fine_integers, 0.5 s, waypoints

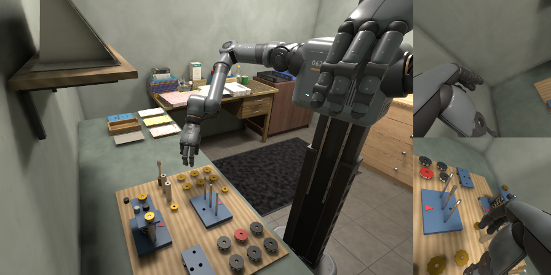R 459 -333 161, 0 1 -100, 84 54 1, 70, tips 17 3 124, 27 89 125, 6 90 125, -13 40 67. L 579 181 586, 0 0 -100, -100 -1 0, 96, tips 17 13 122, 29 -106 123, 6 -107 125, -18 -107 121. Base. Camera 917 281 674, -57 -66 -48, -76 65 1
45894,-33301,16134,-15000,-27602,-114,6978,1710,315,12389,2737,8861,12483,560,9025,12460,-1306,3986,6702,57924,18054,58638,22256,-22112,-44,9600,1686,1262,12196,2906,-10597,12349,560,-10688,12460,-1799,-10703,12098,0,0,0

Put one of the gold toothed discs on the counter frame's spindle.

42027,-32213,8747,-15122,-27529,-131,5359,1719,1017,12371,2694,8298,12477,560,8355,12461,-1306,3985,6602,57940,18062,58627,22261,-22114,-43,9600,1684,1262,12196,2906,-10596,12349,560,-10688,12460,-1799,-10704,12098,2,0,-3
